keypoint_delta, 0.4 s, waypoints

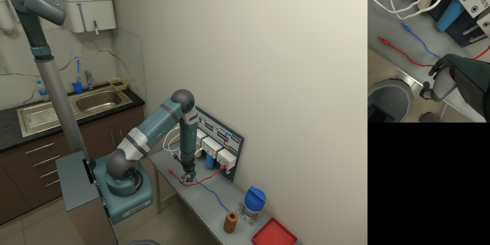R 29 1017 776, -40 88 -26, 72 48 50, 11, tips 17 28 107, 17 66 108, 6 43 74. Base. Camera 1933, 1 59 81, 100 -3 0

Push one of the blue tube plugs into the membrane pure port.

R466550550488508596506504585t500499500i499500500m500500500 B500500500
